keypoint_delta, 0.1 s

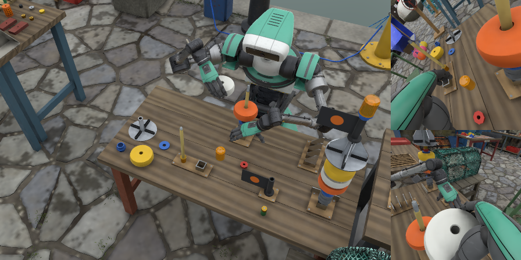R 102 1157 1277, 48 87 8, 16 0 -99, 96, tips 14 -17 120, 21 111 121, 4 111 123, -13 106 122, -28 101 104. L 222 1338 1098, 1 100 -1, 96 -1 -27, 96, tips 15 25 116, 21 -118 116, 4 -119 118, -12 -119 114, -27 -113 96. Base. Camera 1523, -1 76 65, 100 2 0

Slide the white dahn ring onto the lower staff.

R516457488507499494493499492t499514502i499486504m501488502r501495501l500502499 L500500500t500500500i500500500m500500500r500500500l499498497 B500500500
